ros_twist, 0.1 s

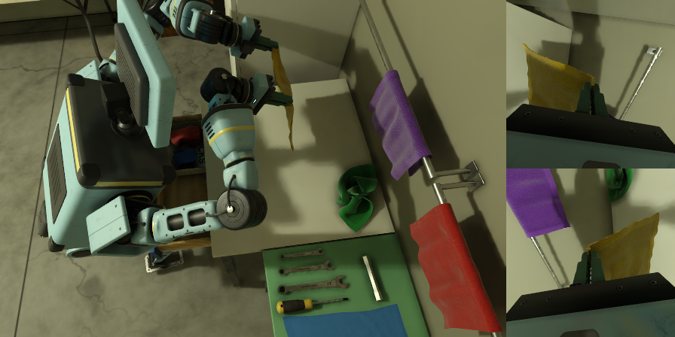R 593 -93 448, 87 -17 -46, -46 8 -89, 4. L 632 113 447, 87 -16 -47, 46 -9 88, 4. Base. Camera 313 -619 1212, 14 42 -90, 94 -34 -1

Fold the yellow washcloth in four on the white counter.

right_twist: {linear: {x: 0.000, y: 0.000, z: 0.000}, angular: {x: 0.00, y: 0.00, z: 0.00}}
right_gripper: {position: 0.000}
left_twist: {linear: {x: 0.000, y: 0.000, z: 0.000}, angular: {x: 0.00, y: 0.00, z: 0.00}}
left_gripper: {position: 0.006}
cmd_vel: {linear: {x: -0.182, y: 0.010}, angular: {z: -0.24}}
